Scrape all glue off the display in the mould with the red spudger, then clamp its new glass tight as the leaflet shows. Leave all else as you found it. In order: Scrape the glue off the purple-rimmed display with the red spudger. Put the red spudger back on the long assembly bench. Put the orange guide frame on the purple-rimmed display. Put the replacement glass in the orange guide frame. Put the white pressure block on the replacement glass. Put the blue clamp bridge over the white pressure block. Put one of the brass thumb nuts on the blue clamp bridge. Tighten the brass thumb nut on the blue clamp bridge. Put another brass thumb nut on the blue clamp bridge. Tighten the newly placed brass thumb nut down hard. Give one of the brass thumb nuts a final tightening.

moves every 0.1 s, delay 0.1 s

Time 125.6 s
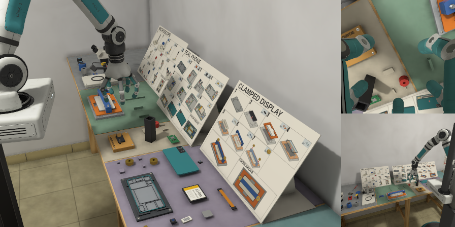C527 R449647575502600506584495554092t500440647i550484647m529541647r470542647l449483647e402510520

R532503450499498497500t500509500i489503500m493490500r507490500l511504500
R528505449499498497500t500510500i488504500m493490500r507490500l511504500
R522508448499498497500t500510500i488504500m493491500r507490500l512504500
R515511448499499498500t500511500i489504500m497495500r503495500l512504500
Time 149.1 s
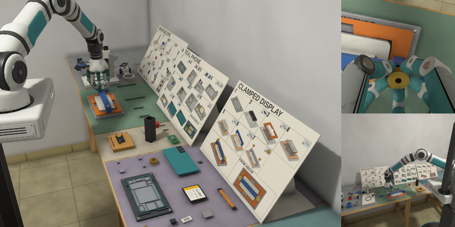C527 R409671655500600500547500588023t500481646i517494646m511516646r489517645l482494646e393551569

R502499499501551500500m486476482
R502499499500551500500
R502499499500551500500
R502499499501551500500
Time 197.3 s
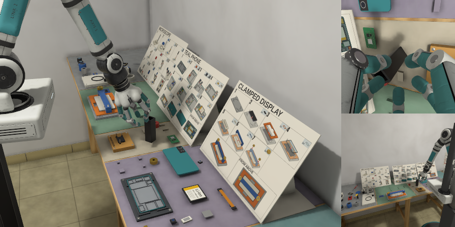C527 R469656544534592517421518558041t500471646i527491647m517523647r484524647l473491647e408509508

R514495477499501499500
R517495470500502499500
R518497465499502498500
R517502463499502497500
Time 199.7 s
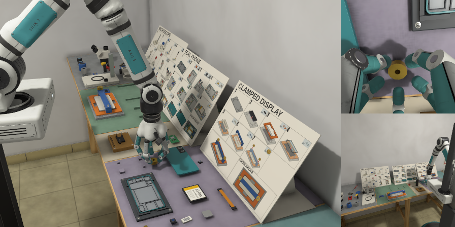C527 R483680515499600500421499562041t500471646i527491647m517523647r484524647l473491647e438527503

R501512499500500500500
hold
hold
R501502499t500501500i498501500m499498500r501498500l501500500
Rt500505500i495502500m497495500r503495500l505501500
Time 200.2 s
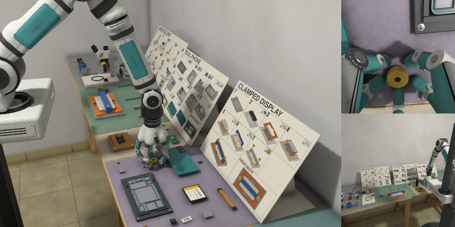C527 R483683515499600500421499562041t500471646i527491647m517523647r484524647l473491647e441530504

hold
Rt500505500i495502500m497495500r503495500l505502500
Rt500505500i494502499m496495500r503495500l505502500
Rt500505500i494502499m496495500r503495500l505502500
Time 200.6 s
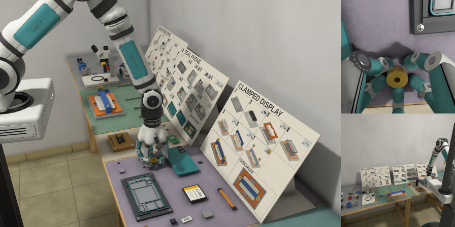C527 R483683514499600500421499562031t500476646i525492647m514519647r486519647l477492647e441530504

Rt500505500i493502499m496495500r500499500l505502500
Rt500499500i495502500m499499500l501500500
Rt500505497i494502497m494494496r505493496l507502496
Rt500513493i484505490m488484488r513483489l518506489
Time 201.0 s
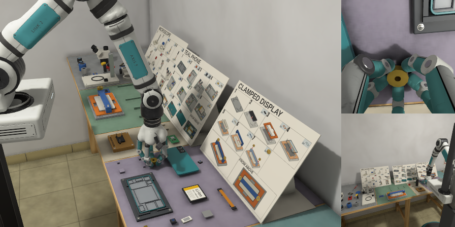C527 R483683515499600500421499562026t500478647i520493648m512516648r487517647l480493648e441530504

Rt500521488i475508482m482476480r518476481l528509481
Rt500521487i473509481m482475479r518476480l529509480
R501501499i474508482m481477480
R501498499l528507481
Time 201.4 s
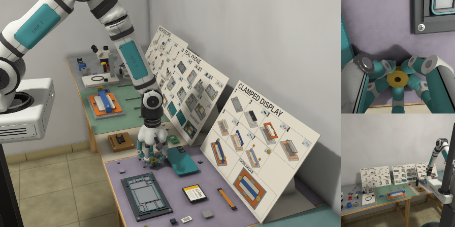C527 R483683515499600500421499562021t500480646i519495646m512514646r489515646l481495646e441530504

R501494499t500520488
R501492499i474507483
R501491499
R501486499
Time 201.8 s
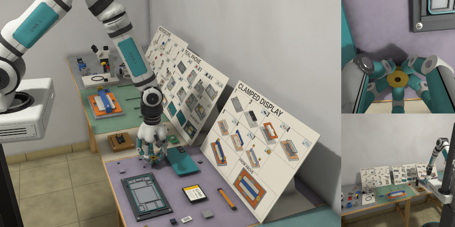C527 R483680515499600500421499562021t500481646i519495646m512514646r489515646l481495646e439528503

R501482499
R502482499
R502485499
R501492500l529506481
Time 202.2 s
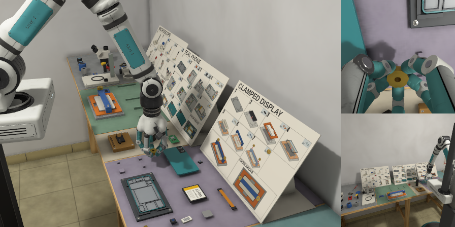C527 R483672515500600500421499562021t500481646i519495646m512514646r489515646l481495646e434523502

hold
hold
hold
hold
hold
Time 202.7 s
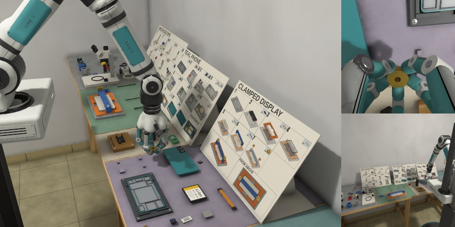C527 R483671515499600500421499562021t500480646i519495646m511514646r489515646l481495646e433522502

R501502499i474506483m480478480r518477481l529505481
hold
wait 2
R498495507501496496500
R493488516502492491500
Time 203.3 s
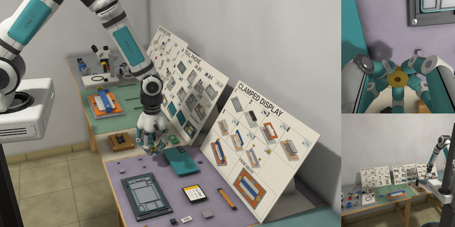C527 R483671515499600500421499562021t500480646i519494646m511514646r489515646l481494646e433522502

R489480525503489486500
R486476531504485482500
R484475534504482482500
R483477534504481483500i473505483m480478480
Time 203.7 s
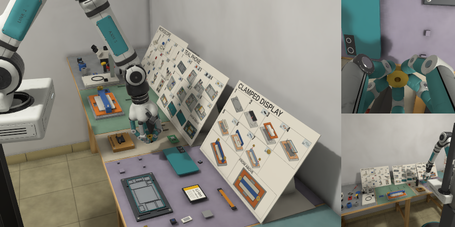C527 R478663526519598506413514547021t500480646i519494646m511514646r489515646l481494646e420514505

R481484535504480486500
R478491537503480490500
R476495541501478492500
R473497545500475494500
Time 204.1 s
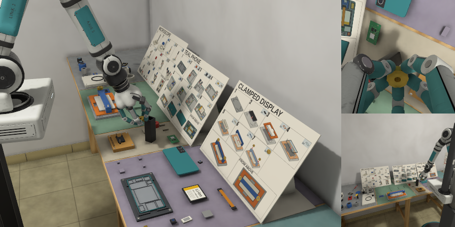C527 R469655543537591519408533521021t500480646i519494646m511514646r489515646l481494646e406508507

R470500548499474495500
R468501549499474495500
R468501548499475496500
R470502547499476497500
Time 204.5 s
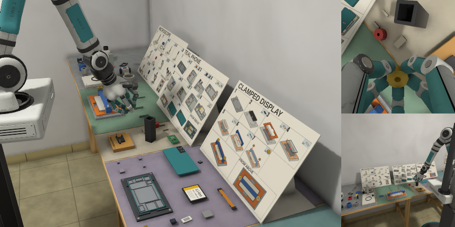C527 R455654566536588531410542485021t500480646i519494646m511514646r489515646l481494646e400508513

R473504545496477499500
R477506542493478502500
R478508541489481506500
R477510540485483509500
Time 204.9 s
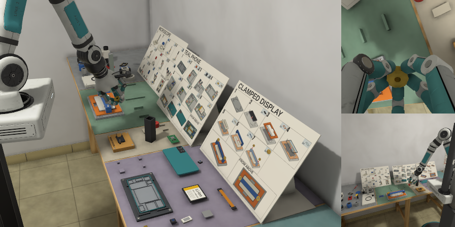C527 R441655586526590536423542452021t500480646i519494646m511514646r489515646l481494646e398509521

R480512537482484510500
R484513534479485511500
R488513527482489510500m479479480r519478481l529504480
R491512519487492507500
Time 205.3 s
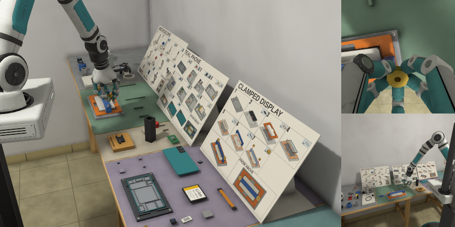C527 R430660603507599514434515427021t500480646i519494646m511514646r489515646l481494646e400517536

R495514511492495504500
R499517504497498502500
R501514500
hold
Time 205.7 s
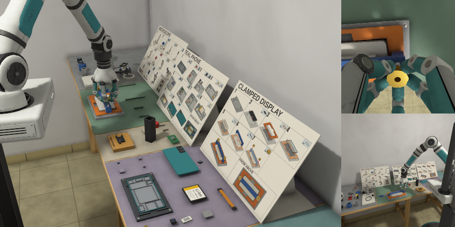C527 R427666608500600500440500420021t500480646i519494646m511514646r489515646l482494646e402525546

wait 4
R502500499
hold
hold
R501504499
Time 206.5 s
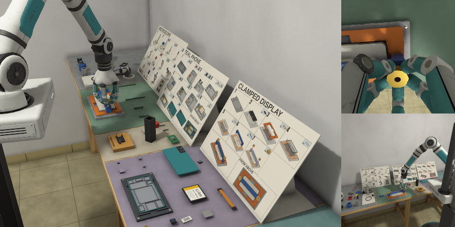C527 R427667608499600500439500420021t500480646i519494646m511514646r489515646l482494646e402526547

R501507499
R501508499
R501506499500500500500
hold
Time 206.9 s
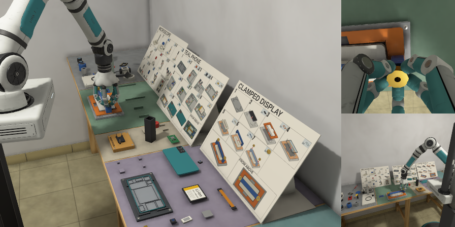C527 R427670608499600500439500420021t500480646i519494646m511514646r489515646l481494646e403527548

R501502499
hold
hold
R501502499500513500500
R501502499500527500500
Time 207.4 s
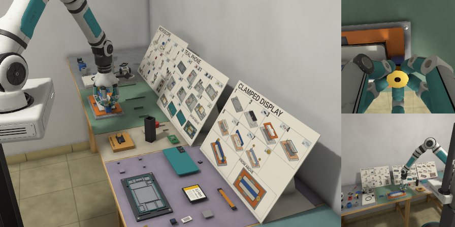C527 R427670608500600500437500422021t500480646i519494646m511514646r489515646l481494646e403527548

R501502499500538500500
R501502499500547500500t499520488i473504483m480478481
R501502498500551500500
R502502498500552500500
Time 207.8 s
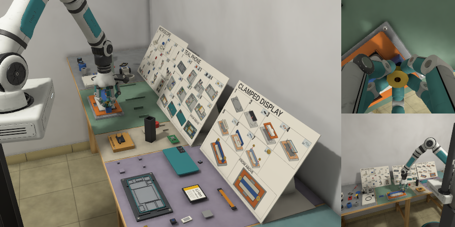C527 R427670608500600501404500473021t500480646i519493646m511514646r489515646l481494646e403527548

R502502498499552501500
R502502498499551501500
R502502498500551500500
R501502498500552500500
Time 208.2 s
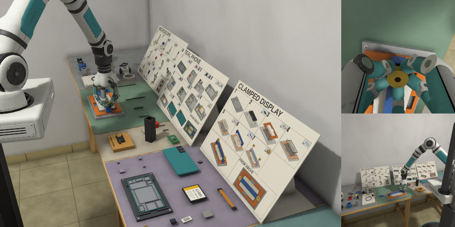C527 R427670609500600500413499549021t500481646i519493646m511514646r489515646l482494646e403527548

R501502498499552500500
R501502497499552500500
R501502497500552500500t499520488i473506482m480478480l530503481
R501502497500551501500
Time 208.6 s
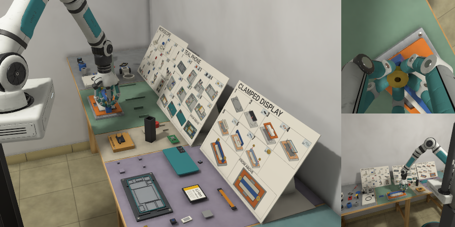C527 R427670609500600500474500597021t500481646i519493646m511514646r489515646l482494646e403527548

R501502497500551501500
R501502497499552501500
R501502497499552501500
R501502497499551500500
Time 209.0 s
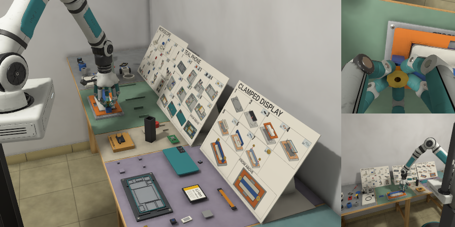C527 R427670609500600500550500587021t500480646i519493646m511514646r489515646l482494646e403527548

R500502497500551500500
R500502497500552501500
R500502497500552501500
R500502497499552501500
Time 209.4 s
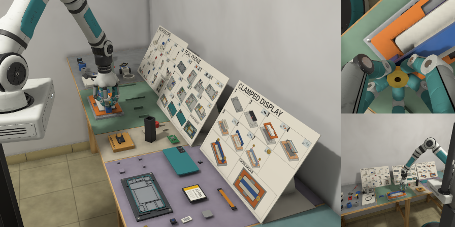C527 R427670609500600501597500526021t500480646i519493646m511514646r489515646l482494646e403527548

R500502498499551501500
R500502498500551500500
R500502498500552500500
R500502498500552501500
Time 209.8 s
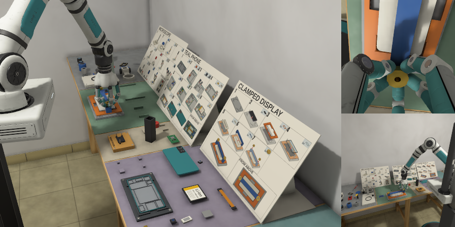C527 R427670608500600500586500450021t500480646i519493646m511514646r490515646l482494646e403527548

R500502498500552501500
R500502499500551500500
R500502499499551500500
R500502499500545500500
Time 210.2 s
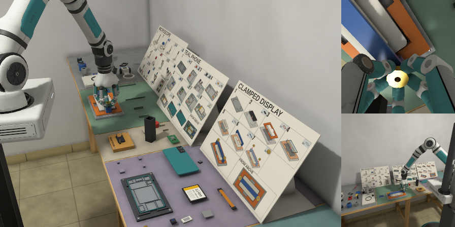C527 R427670608500600500526500403021t500480646i519493646m511514646r490515646l482494646e403527548

R501502499500536500500
R501502499500522500500t499521488m479479481r518478482l530502481
R501502499500509500500
hold
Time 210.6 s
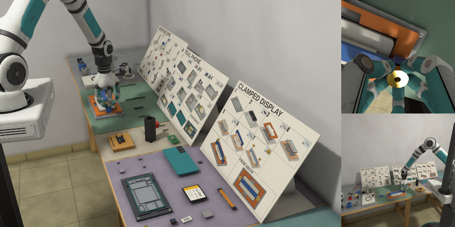C527 R427670608500600500481500402021t500480646i519493646m511514646r489515646l482494646e403528548

hold
Rt499514493i482504490m486486489r512485490l520503489
Rt500503499i495501498m496496498r503496498l505501498
Rt500499500i501500500m500501500r500501500l500499500
Rl500499500
Rt500499499m500500499r500500499l500499499
Ri500499499m500500499r500500499l500499499
Rt500496500i503498500m502503500r498502500l497499500
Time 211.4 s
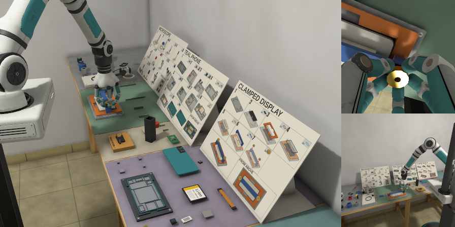C527 R427671608500600500480500402026t500478646i521493646m513516647r488517646l479493646e403528548

Rt500495500i505498500m504506500r496505500l495498500
Ri505499500m504506500r496506500l495498500
Rt500499500i502500500m502504500r498503500l497499500
R501501499500496501500
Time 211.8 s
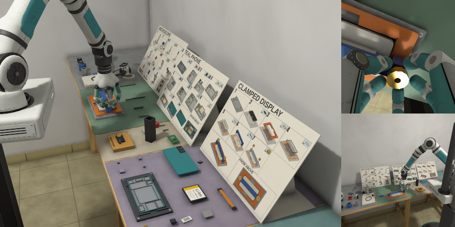C527 R427671608500600500480500402037t500473646i525491646m516521646r484521646l475492646e403528549

R501500499500485501500
R501500499500472500500
R501500499501460500500
R501500499501452500500
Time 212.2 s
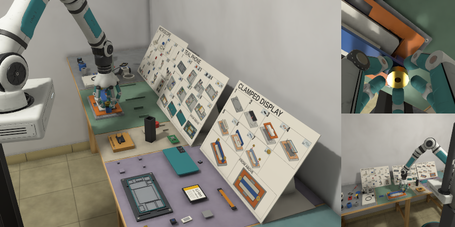C527 R427671608500600500512500401037t500474646i525492646m516522646r484522646l474492646e403528549

R501500499500450500500
R501500499500449500500
R501500499500449500500
R501500499500449500500
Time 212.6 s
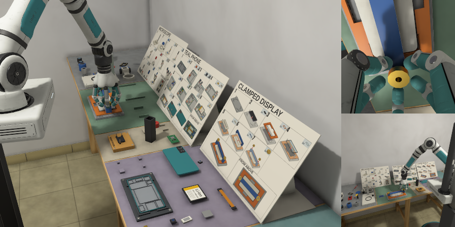C527 R427670608500600500578500437037t500474646i525492646m516522646r484522646l474492646e403527548

R501500499500449500500
R501501499500449501500
R501501499500449501500
R502501499500449500500
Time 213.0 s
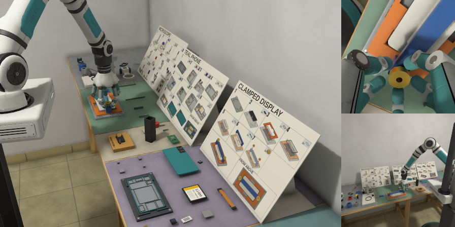C527 R427670608500600500599500511037t500474646i525492646m516522646r484522646l474492646e403527548

R502500499501450500500
R501500499501450500500
R501501499500449500500
R501501499500449500500
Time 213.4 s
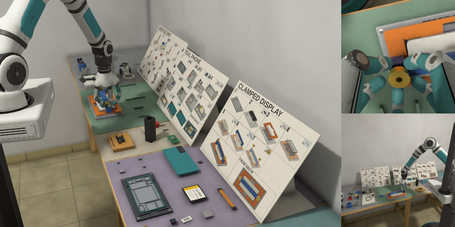C527 R427670608500600500563500578037t500474646i525492646m516522646r484522646l474492646e403527548

R501501500500449500500
R501500499500449500500
R501500499500449500500
R501501499500449500500
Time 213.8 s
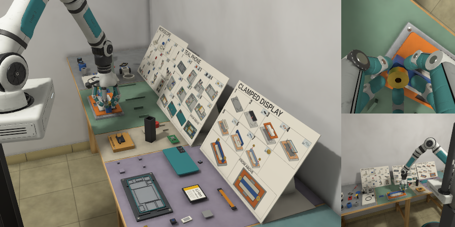C527 R427670608500600500489500599037t500474646i525492646m516522646r484522646l474492646e403527548

R501501499500449500500
R501501499500449500500
R501500499500449500500
R501500499500449500500
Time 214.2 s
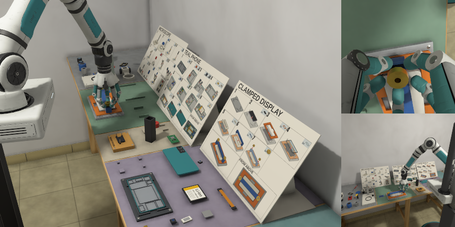C527 R427670608500600500422500562037t500474646i525492646m516522646r484522646l474492646e403527548

R501501499500449500500
R501501499500449500500
R501501499501450501500
R501500499501450501500
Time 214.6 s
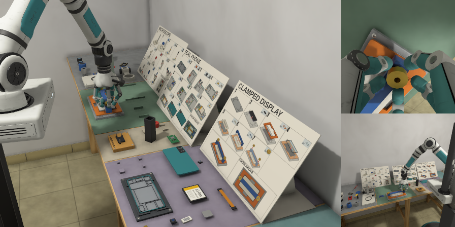C527 R427670608500600500401500488037t500474646i525492646m516522646r484522646l474492646e403527548

R501500499500450500500
R501501499500457500500
R501501499500467500500
R502500499501481500500
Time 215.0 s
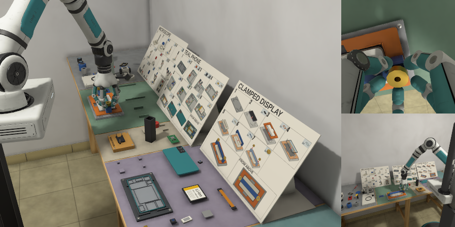C527 R427670608500600500431499427037t500474646i525492646m516522646r484522646l474492646e403528548

hold
R501501499
hold
hold
hold
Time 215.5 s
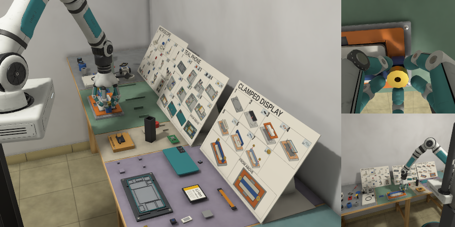C527 R427670608500600500439500420037t500474646i525492646m516522646r484522646l474492646e403527548

Rt500502500i499501500m498498500r501498500l502501500
Rt500504500i497501500m497496500r503497500l504501500
Ri497501500r503497500
Rt500504500i497501500m497496500r503496500l504501500
Rt500500501i497501501m497496500r502496500l504501500
Rt500499500i497501501m497496500r502496500l504502500
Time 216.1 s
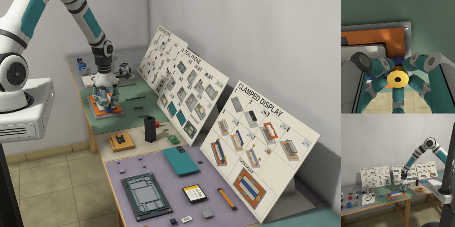C527 R427670608500600500439500421029t500477646i522493646m513518647r487518646l478493646e403527548

Ri496501500m499500500r501498500l504502500
Ri495502500r500501500l499500500
Rt500503499i495501498m496495498r503496498l504502498
Rt500512495i485505491m490485491r510486491l515505491
Rt500516492i479507486m486480486r514481487l522507487
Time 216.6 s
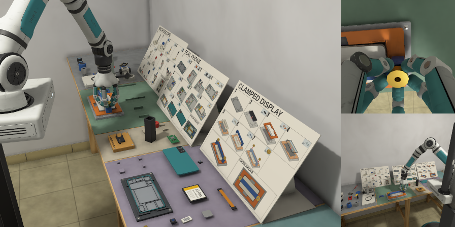C527 R427670608500600500439500421025t500477646i519494647m511516647r488516647l480493647e403527548

Ri480507487
R501500499500506500500r512483488
R501500499500517500500m488482487l520507488
R501500499500530500500i481507488
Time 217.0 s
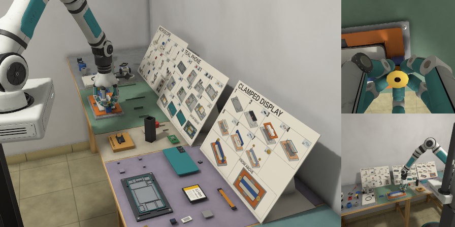C527 R427671608500600500433500425022t500479646i518493646m511515646r490516646l481494646e403527548

R501500499500542500500
R501500499500549500500t500515492i479509486m486481485r512480486l523507486
R501500499500551501500t500517490i476510483m484478482r514478483l526507483
R502500499500551501500t500519489i474511482m483477481r515476481l528508481
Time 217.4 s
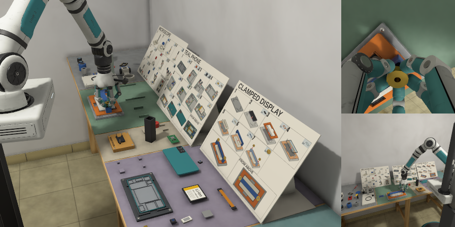C527 R427671608500600500402500482022t500479646i518493646m511515646r490516646l481494646e403527548

R502500499499551500500
R501500499499551500500r515475481
R501500498500551500500
R502500498500551500500
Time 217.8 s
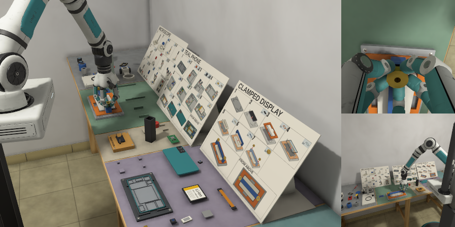C527 R427671608500600500418500557022t500479646i518494646m510515646r490516646l481494646e403528549

R502500498500551501500
R501500498500551501500
R501500498499551500500
R501500498499551500500
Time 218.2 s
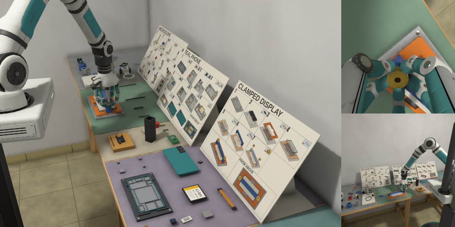C527 R427671609500600500482499598022t500480645i518494646m510515646r490516646l482494646e403527548

R501500498500551501500
R501500497500551501500
R501500497500551500500i475511482m483476480r514474480l528507481
R501500498500551500500
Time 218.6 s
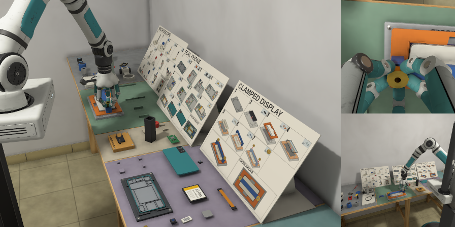C527 R427671609500600500557500582022t500480645i518494646m510515646r490516646l482494646e403528548

R500500498500551501500
R500500498500551501500
R500500498499551501500
R500500498499551501500
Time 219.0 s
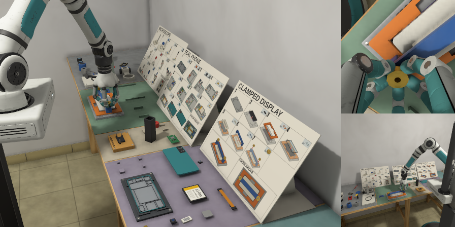C527 R427671609500600500599500517022t500479646i518494646m510515646r489515646l482493646e403528548

R500500498500551500500
R500500498500551500500m484475480l527509481
R500500498500551500500
R500500498500551500500
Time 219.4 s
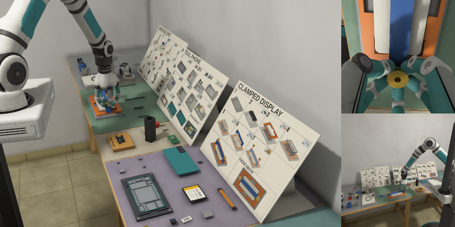C527 R427671608500600500582500442022t500479646i518495646m510515646r489515646l482493646e403528549

R500500499500550500500
R500500499500551501500
R500500499500549500500
R500500499500541500500t500519489i475509483m485474481r515475481l527510482
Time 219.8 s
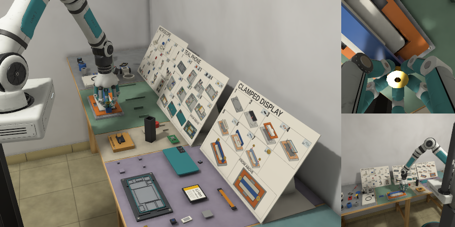C527 R427671608500600500517500401022t500479646i518495646m510515646r489515646l482493646e403528549

R500500499500530500500
R501500499500516500500
hold
Rt500516491i479509487m487478484r512478485l524508485
